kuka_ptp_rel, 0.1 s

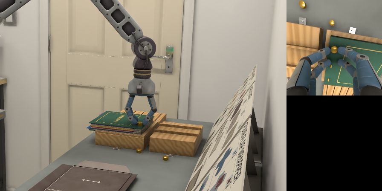R joints 65 45 93 0 42 -166, 519 -549 909, 0 0 -100, -20 98 0, 17, tips 18 -16 146, 18 17 146, -18 17 146, -18 -17 146. Torso joints 461. Camera -889 -939 1304, 94 26 -21, 27 -96 4

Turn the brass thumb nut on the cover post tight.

GRIP(11.6)
SET_thumb({thumb_x 0.0, thumb_y 2.5, thumb_z 0.0})
SET_index({index_x 0.0, index_y 1.6, index_z 0.0})
SET_middle({middle_x 0.0, middle_y -1.7, middle_z 0.0})
SET_ring({ring_x 0.0, ring_y 1.7, ring_z 0.0})
